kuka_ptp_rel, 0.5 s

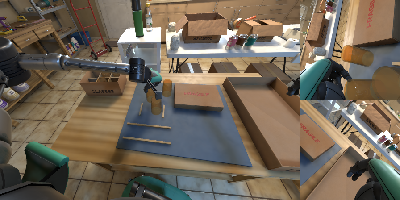R joints 107 85 -89 113 90 -61 8, 501 -326 205, 0 0 -100, 93 37 0, 60, tips 15 9 124, 23 84 125, 7 85 125, -10 40 66, -21 39 60. L joints 109 56 -112 120 44 -60 43, 534 183 96, 20 35 -92, -87 50 0, 29, tips 15 -16 124, 16 -75 126, 6 -44 69, -10 -40 61, -21 -40 56. Torso joints 211. Base. Head 20 40. Camera 150 29 476, 60 26 -75, 34 -94 -6

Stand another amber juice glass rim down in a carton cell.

R: PTP_REL {A1 0.28, A2 0.14, A3 0.27, A4 0.16, A5 0.16, A6 -0.34, A7 0.01}
R: GRIP(60.2)
L: PTP_REL {A1 4.51, A2 0.57, A3 -0.47, A4 1.03, A5 4.17, A6 -0.92, A7 -1.72}
L: GRIP(14.2)
L: SET_middle({middle_x 0.0, middle_y -0.1, middle_z -4.2})
L: SET_ring({ring_x 0.2, ring_y -0.8, ring_z -3.7})
L: SET_little({little_x -0.7, little_y -0.5, little_z -2.2})
SET_torso({t1 -2.0})
